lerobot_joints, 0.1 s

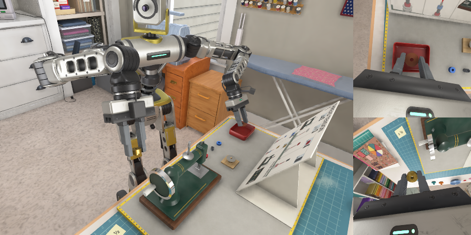R joints 104 50 -83 80 -102 88 -161, 585 -332 1159, 44 -9 -89, -12 98 -16, 27. L joints 64 71 -81 130 -138 73 74, 429 275 941, 54 7 -84, 14 -99 0, 35. Torso joints 447. Base. Camera 967 -491 1519, -68 49 -55, 55 83 6
{"right_j1.pos": 103.6, "right_j2.pos": 50.1, "right_j3.pos": -83.1, "right_j4.pos": 79.9, "right_j5.pos": -102.0, "right_j6.pos": 88.3, "right_j7.pos": -160.7, "right_grip.pos": 24, "left_j1.pos": 64.3, "left_j2.pos": 71.0, "left_j3.pos": -80.9, "left_j4.pos": 130.4, "left_j5.pos": -138.0, "left_j6.pos": 72.6, "left_j7.pos": 74.4, "left_grip.pos": 32, "t1.pos": 447.1, "forward.pos": 0.0, "left.pos": 0.0, "turn_left.pos": 0.0}

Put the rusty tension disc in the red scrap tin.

{"right_j1.pos": 103.6, "right_j2.pos": 50.1, "right_j3.pos": -83.1, "right_j4.pos": 79.9, "right_j5.pos": -102.0, "right_j6.pos": 88.4, "right_j7.pos": -160.7, "right_grip.pos": 16, "left_j1.pos": 64.1, "left_j2.pos": 70.5, "left_j3.pos": -81.0, "left_j4.pos": 129.9, "left_j5.pos": -138.3, "left_j6.pos": 72.4, "left_j7.pos": 74.4, "left_grip.pos": 29, "t1.pos": 447.1, "forward.pos": -0.1, "left.pos": 0.0, "turn_left.pos": 0.0}
